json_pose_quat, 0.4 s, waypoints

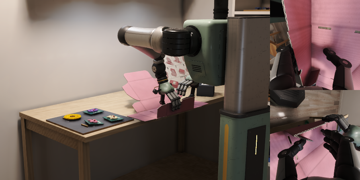R 462 -160 77, -10 70 -71, -10 70 70, 50, tips 0 -35 145, 23 33 147, 0 33 147, -23 33 147. L 435 -42 31, -30 -15 -94, 94 11 -32, 48, tips 0 33 144, 23 -33 147, 0 -33 146, -23 -33 146. Base. Camera -1130 1235 563, 81 -54 -21, -55 -83 -1
{"right": {"position": [0.462, -0.160, 0.077], "rotation": [0.028, 0.068, -0.922, -0.380], "gripper": 0.050, "thumb": [0.000, -0.035, 0.145], "index": [0.023, 0.033, 0.147], "middle": [0.000, 0.033, 0.147], "ring": [-0.023, 0.033, 0.147]}, "left": {"position": [0.435, -0.042, 0.031], "rotation": [0.066, -0.647, -0.743, 0.156], "gripper": 0.048, "thumb": [0.000, 0.033, 0.144], "index": [0.023, -0.033, 0.147], "middle": [0.000, -0.033, 0.146], "ring": [-0.023, -0.033, 0.146]}, "base": [0.000, 0.000, 0.000]}

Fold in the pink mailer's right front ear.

{"right": {"position": [0.441, -0.146, 0.076], "rotation": [0.027, 0.068, -0.921, -0.382], "thumb": [0.000, -0.034, 0.144]}, "left": {"position": [0.434, -0.043, 0.023], "rotation": [0.072, -0.647, -0.741, 0.164], "gripper": 0.061, "thumb": [0.000, 0.048, 0.146], "index": [0.023, -0.031, 0.147], "middle": [0.000, -0.032, 0.147], "ring": [-0.023, -0.031, 0.146]}}
